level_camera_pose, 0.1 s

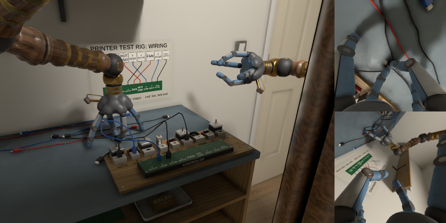R 224 198 977, -99 0 -15, 0 -100 0, 23, tips 0 -21 179, 146 0 157, 0 21 179, -146 0 157. L -196 443 852, 0 100 1, -63 0 77, 8, tips 0 13 177, 117 0 177, 0 -15 175, -116 0 177. Base. Camera 451, 0 37 93, 100 -1 0
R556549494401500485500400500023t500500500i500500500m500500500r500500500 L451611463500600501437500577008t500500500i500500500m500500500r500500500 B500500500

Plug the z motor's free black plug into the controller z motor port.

R556549494401501485499400500023i501500499m500501499 L451606463500600500435500576000t500494497m500508496r500500499
